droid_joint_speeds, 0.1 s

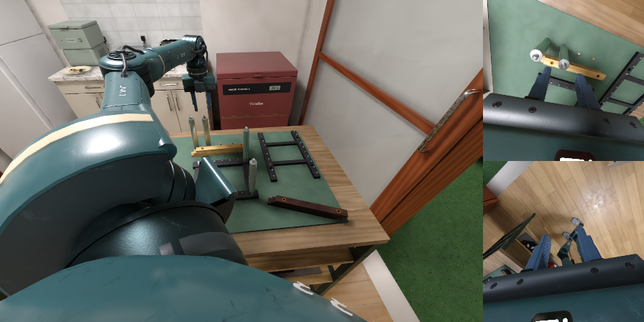R joints 141 74 -126 107 -74 99 -103, 388 -391 322, 0 1 -100, -73 -68 0, 46. L joints 120 84 -124 47 -85 89 31, 322 736 209, 0 0 -100, 94 -35 0, 42. Torso joints 473. Base. Head 57 43. Camera 74 70 566, 40 62 -68, 84 -54 0

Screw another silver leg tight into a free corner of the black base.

[0.00, 0.00, 0.00, 0.00, 0.00, 0.00, 0.00, 0.59, -0.33, -0.07, -0.08, -0.12, 0.29, -0.28, -0.08, 0.68, 0.000, 0.000, 0.000, 0.00, 0.00, 0.00]
